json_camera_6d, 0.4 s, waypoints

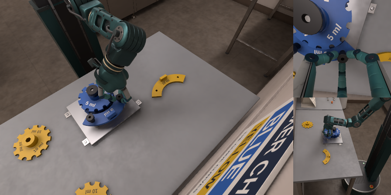R -100 -2 571, 3 53 85, 93 -32 16, 23, tips 0 -19 151, 18 10 151, -17 10 151. Base. Camera 575, -3 -53 -85
{"arm": {"position": [-0.100, -0.002, 0.571], "rotation": [-0.360, -0.786, 0.503, 0.932, -0.322, 0.163], "gripper": 0.023, "thumb": [0.000, -0.019, 0.151], "index": [0.018, 0.010, 0.151], "middle": [-0.017, 0.010, 0.151]}, "base": [0.000, 0.000, 0.000]}

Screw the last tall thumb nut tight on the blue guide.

{"arm": {"position": [-0.101, -0.003, 0.571], "rotation": [-0.918, -0.319, 0.235, 0.395, -0.793, 0.464], "gripper": 0.030, "thumb": [0.000, -0.023, 0.151], "index": [0.020, 0.011, 0.151], "middle": [-0.020, 0.012, 0.151]}, "base": [0.000, 0.000, 0.000]}
